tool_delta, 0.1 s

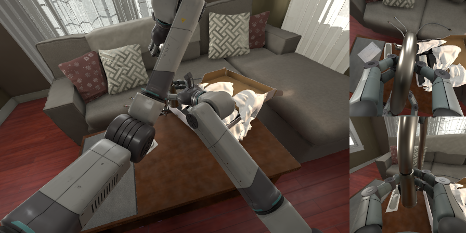R -57 350 523, -60 17 78, 79 0 61, 24, tips 0 -23 145, 12 17 146, -12 20 146. L -83 250 624, -25 82 51, 90 0 43, 0, tips 0 3 128, 12 -7 134, -12 -3 130. Head 22 24. Camera 1223, -10 70 71, 99 14 0

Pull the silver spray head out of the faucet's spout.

R500500499500500500485t500529486i500477489m500477490 L501500496500500500501t500498499i500505495m500502499
